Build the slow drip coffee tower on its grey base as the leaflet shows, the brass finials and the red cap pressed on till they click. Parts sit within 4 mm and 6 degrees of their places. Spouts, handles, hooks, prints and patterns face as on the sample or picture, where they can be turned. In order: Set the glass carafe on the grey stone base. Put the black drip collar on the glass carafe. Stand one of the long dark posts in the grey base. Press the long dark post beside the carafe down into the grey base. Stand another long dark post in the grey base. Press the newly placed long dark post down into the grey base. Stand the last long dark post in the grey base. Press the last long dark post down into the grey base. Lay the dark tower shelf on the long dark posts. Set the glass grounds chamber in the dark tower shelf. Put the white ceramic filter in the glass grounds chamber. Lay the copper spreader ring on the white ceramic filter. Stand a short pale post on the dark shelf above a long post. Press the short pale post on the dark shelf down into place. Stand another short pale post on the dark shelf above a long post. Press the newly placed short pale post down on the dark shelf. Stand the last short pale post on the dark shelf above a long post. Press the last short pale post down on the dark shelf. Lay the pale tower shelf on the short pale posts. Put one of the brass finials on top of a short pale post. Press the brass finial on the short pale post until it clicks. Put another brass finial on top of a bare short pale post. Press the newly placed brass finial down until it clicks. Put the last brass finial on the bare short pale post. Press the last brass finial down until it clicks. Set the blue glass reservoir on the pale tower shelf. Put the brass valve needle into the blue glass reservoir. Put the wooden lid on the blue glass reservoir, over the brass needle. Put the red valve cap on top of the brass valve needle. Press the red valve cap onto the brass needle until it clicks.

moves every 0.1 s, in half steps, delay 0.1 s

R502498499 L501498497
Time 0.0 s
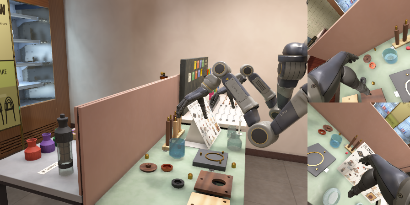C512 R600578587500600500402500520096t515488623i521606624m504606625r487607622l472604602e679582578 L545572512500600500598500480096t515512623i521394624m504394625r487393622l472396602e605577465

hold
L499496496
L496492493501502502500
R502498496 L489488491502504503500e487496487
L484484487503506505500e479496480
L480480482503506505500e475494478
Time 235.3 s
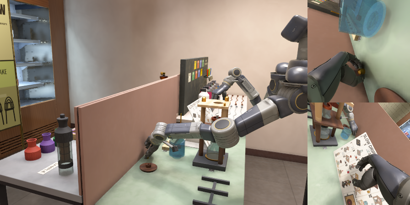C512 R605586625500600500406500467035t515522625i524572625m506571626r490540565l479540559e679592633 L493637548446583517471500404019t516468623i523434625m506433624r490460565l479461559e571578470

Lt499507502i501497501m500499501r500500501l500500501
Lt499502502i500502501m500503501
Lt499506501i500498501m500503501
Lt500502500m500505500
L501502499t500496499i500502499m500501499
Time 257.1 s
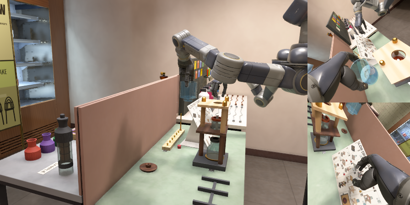C512 R605569625500600500406500467035t515522625i524572625m506571626r490540565l479540559e679574633 L548534548500600500468500405077t516499625i524406626m506407625r490457556l478458551e566513460

L584462475500498500500e515478458
L595482472500496500500
L597494474e508520465
L588500477500498497500e506520472
L574504479
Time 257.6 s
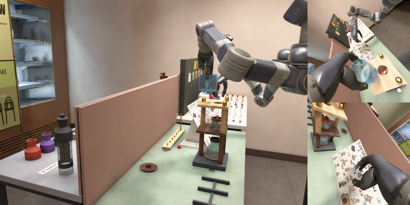C512 R605569625500600500406500467035t515522625i524572625m506571626r490540565l479540559e679574633 L571531542500600500470500405077t516499625i524406626m506407625r490457556l478458551e569512449

L557514484t500476499
L540524490
L521524493500498500500
L507518496
L503510497
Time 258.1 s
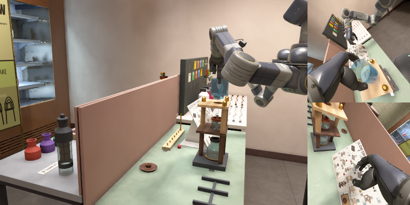C512 R605569625500600500406500467035t515522625i524572625m506571626r490540565l479540559e679574633 L580536540500600500471500404077t515499625i524406626m506407625r490457556l478458551e570515445

hold
Lt501477499i499512500
hold
hold
Lt501478500i499510501m500510499
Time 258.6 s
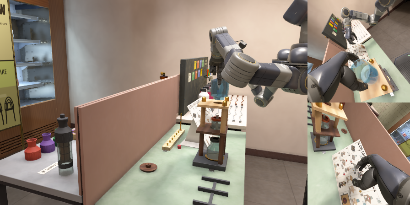C512 R605569625500600500406500467035t515522625i524572625m506571626r490540565l479540559e679574633 L580537540500600500471500404077t515499624i524407625m506407625r490457556l478458551e570516445

Lt501481501i499509501m500509500
L501498499t501483501i499508501m501508500
Lt500484501i499508501m501507500
Lt501479500i499511501m500510499
Lt501472499i499514501m500514499
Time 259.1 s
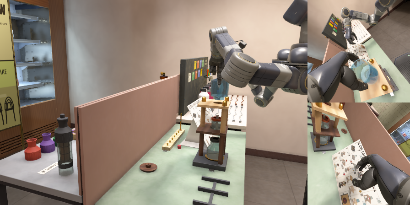C512 R605569625500600500406500467035t515522625i524572625m506571626r490540565l479540559e679574633 L580536540500600500471500404077t515499625i524406626m506407625r490457556l478458551e570516445

L502504496501500501500t501470498i499515500
L502510496503500503500m500514499
L502514496
L502516496t501472499i498514501
L501514499t501474499i498513501m500513499e502506493
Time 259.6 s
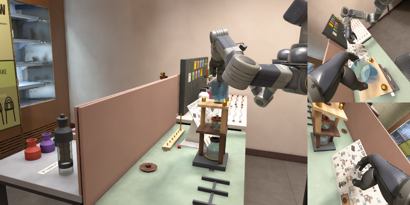C512 R605569625500600500406500467035t515522625i524572625m506571626r490540565l479540559e679574633 L580540539499600501471500404077t515499625i524406625m506407625r490457556l478458551e571518443

L501512499t501476499i499512501m500512499e502506493
L501512499i499512501e500506497
L501516499e500510494
L501516499t501477499
L501514499
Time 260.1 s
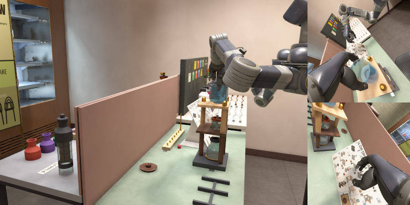C512 R605569625500600500406500467035t515522625i524572625m506571626r490540565l479540559e679574633 L580544539499600501471501404077t516499625i524406626m506407625r490457556l478458551e571520442

L501508499
hold
Lt500478500i499511501m501510500
Lt500480500
Lt500481500i499510500m501509499
Lt500480500m500510499
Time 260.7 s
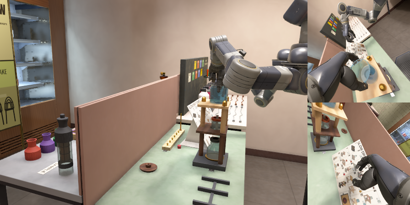C512 R605569625500600500406500467035t515522625i524572625m506571626r490540565l479540559e679574633 L580545539499600501471501404077t515499624i524407625m506407625r490457556l478458551e571521442

hold
Rt500496501i499505501m500496498 Lt501478500i499510501
Rt500486502i497516502m499483486
Rt500475501i496525501m499476470
Rt500472498i495527498m500478456
Rt500479497i494518496m501488467
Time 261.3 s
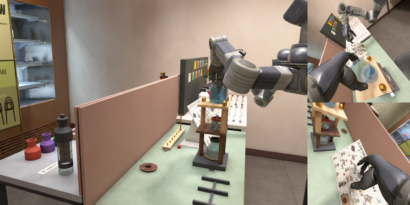C512 R605569625500600500406500467062t515495625i519600626m506544587r490540565l479540559e679574633 L580545539499600501471501404077t515499624i524406625m506407625r490457556l478458551e571520442

hold
Rm500499494
Rm500501496
hold
Lt501480500
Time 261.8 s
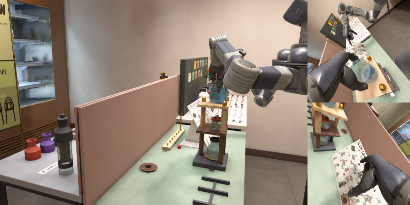C512 R605569625500600500406500467071t515488623i516605624m506544575r490540565l479540559e679574633 L580545539499600501471501404077t515499624i524406625m506407625r490457556l478458551e571521442

hold
Lt501481500i499510501m500509500
R497498500t500512502i499494502 Lt500489501i499506501m500505500
R486496505t500516500i499488501e501480516 L501498499t500498500i500501500m500501500
R469492513500502500500t500516497i500488501e497466525 L501490499t500501500i500499500m500499500
R450490526t500512492i500489497e475462526 L501476499t500502500i500497500m500497500
R431488532500502500500t501512484i500489489 L499460496t500503500i500496500m500496500
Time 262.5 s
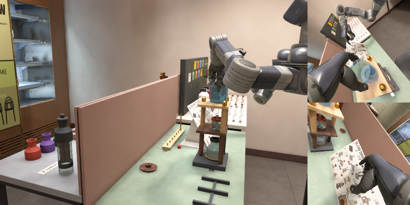C512 R598567628500600500405500468046t515507621i515591625m506544575r490540565l479540559e677568637 L580543539499600501471500404081t515501624i524404625m506405625r490457556l478458551e571519443

R420484538501504501500t501509486i501487482 L488446487503496500500t500506500i500494500m500494500r500501501l500501501
R414484540501504501500t501511490i501490485 L468448472500490500500t500508499m500493500r500501502l500500503e510480485
R413488539t501509496i502491492 L443470449499484499500i500496500r500502506l500501504e521488467
R413498539501504501500t500504499i500497499 L425490436500478500500t500503500r500501504l501502506e527506453
R414516540501506501500t500503500i500495500 L418500429500476500500r500503504e525516457
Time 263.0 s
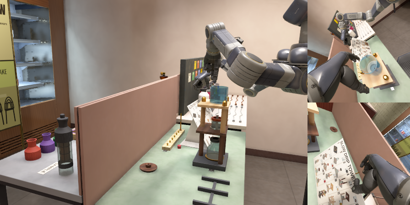C512 R573565640500600499404500471022t517522606i517574607m506544575r490540565l479540559e660557641 L568533530499600501483501401096t515510624i524397625m506397625r490459561l478459555e575516436

R421538536i500497500e442492486 L421504426500474500500r500502503l500501502e526516461
R433558534501504501500 L427514423500474500500r500501503l500500502e529520458
R446574527501504501500t500497500m500500499 L438528421499474499500e534522457
R457586522501504501500t500499500i500498500m500500498r500500499l500500499 L452542418499472499500e541528453
R467590518501504501500i500499500m500500499r500500501l500499500 L468552417499472501500r500499501l501501501e548540449
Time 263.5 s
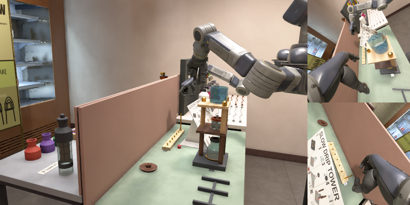C512 R555582649501600499403500474021t516521607i517571607m506544574r490540565l479540559e648558637 L548539508500600501509501400096t515510624i524397625m506397625r490461564l478460559e585523423

R473588515501504501500m500500499r500500499l500500499e492512486 L484564416499474501500r500499501e556546449
R477582511t500502500m500500501r500500501l500500501e482522481 L495570419500474500500r500499501e563548453
R483568508501502501500 L498572422500476500500r500500501e566550459
R489552505 L496572424499476501500e563546467
R496536504 L499572424497476500500e561544475
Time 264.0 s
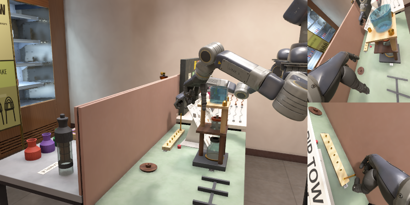C512 R549602652500600500403500476019t516523607i517570608m506544574r490540566l478539560e644562633 L545559485499600501533501406096t515510624i524397625m506397625r490460566l479461560e603536410

R500520500 L500564431499478499500e558544480
R503506500 L500552442500482500500e547532488
R503502500 L500542456500486500500
L499528470500492500500
L500516483500496500500
